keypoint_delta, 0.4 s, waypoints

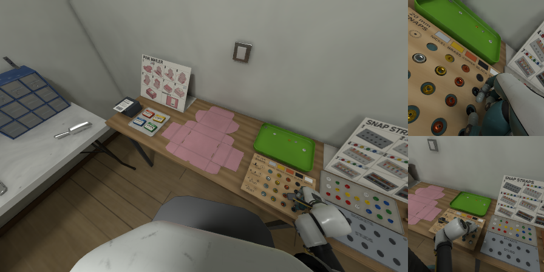R 417 669 136, -1 100 0, 57 0 82, 11, tips 18 28 107, 18 64 108, 7 45 64, -10 43 57, -22 41 51. Base. Camera 1498, 0 80 60, 100 0 0

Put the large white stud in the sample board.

R579489626500501499498501500t500500500i500500500m500500509r500497509l501498508 B500500500
